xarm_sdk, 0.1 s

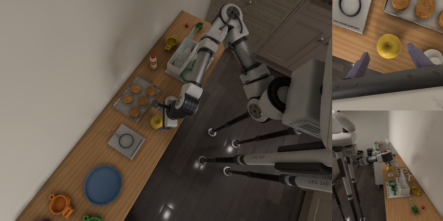R 608 179 1008, 38 16 -91, 40 -92 0, 87. Base. Camera 527 347 1700, 10 -30 -95, -91 -41 3
arm.set_servo_cartesian([607.6, 178.8, 1008.4, -179.9, -24.3, 23.3])
arm.set_gripper_position(672)
base.move(0.0, 0.0, 0.0)

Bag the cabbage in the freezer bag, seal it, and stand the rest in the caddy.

arm.set_servo_cartesian([612.9, 180.1, 979.5, -179.9, -24.3, 23.2])
arm.set_gripper_position(649)
